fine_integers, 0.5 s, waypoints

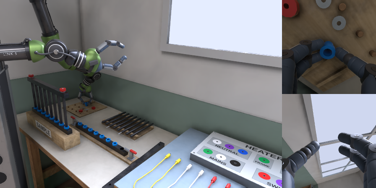R 404 -221 502, 97 0 25, -25 0 97, 30, tips 0 -24 146, 12 23 147, -12 23 147. L 320 455 34, 0 0 -100, -96 28 0, 16, tips 0 17 144, 12 -16 146, -12 -16 146. Base. Camera 191 -1000 619, 34 88 -34, 94 -35 3
40432,-22083,50170,10193,10163,13172,2998,0,-2417,14565,1151,2291,14668,-1152,2291,14668,32020,45494,3424,-18849,25125,-34,1565,0,1681,14424,1151,-1614,14608,-1152,-1574,14589,0,0,0

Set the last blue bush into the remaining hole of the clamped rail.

40444,-22045,50173,10195,10159,13176,3002,0,-2448,14582,1152,2321,14676,-1151,2321,14676,32050,45444,7534,-18852,25126,-35,0,0,-819,13124,1151,539,13610,-1152,443,13655,6,-12,-1
